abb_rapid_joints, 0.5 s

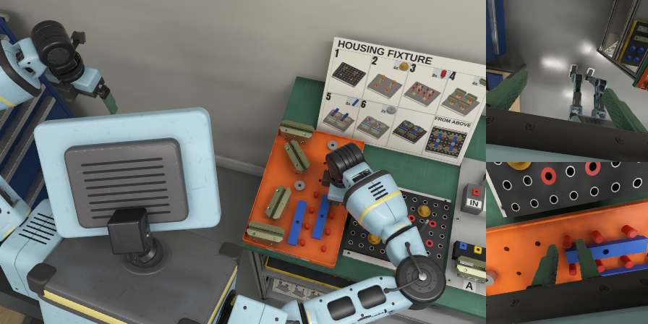R joints 122 58 -93 107 92 -89 -47, 494 -311 61, 0 0 -100, -100 -9 0, 28. L joints 8 135 51 99 135 -101 41, 414 293 361, 0 0 -100, 0 -100 0, 110. Torso joints 383. Base. Camera -37 -343 1294, 40 22 -89, 35 -93 -8
T_ROB_R: MoveAbsJ [122.0,58.4,-93.4,106.7,91.6,-89.2,-47.0], vmax, fine, tool0;
T_ROB_R: g_MoveTo 27.6;
T_ROB_L: MoveAbsJ [7.7,134.5,51.0,98.8,134.7,-100.9,41.3], vmax, fine, tool0;
T_ROB_L: g_MoveTo 110.0;
Set_torso [383.3];
Set_base [0.0,0.0,0.0];

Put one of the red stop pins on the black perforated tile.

T_ROB_R: MoveAbsJ [121.0,58.7,-96.0,107.2,89.8,-85.5,-46.8], vmax, fine, tool0;
T_ROB_R: g_MoveTo 22.6;
T_ROB_L: MoveAbsJ [7.8,134.5,51.0,98.7,134.8,-100.9,41.3], vmax, fine, tool0;
Set_base [0.1,0.2,0.0];
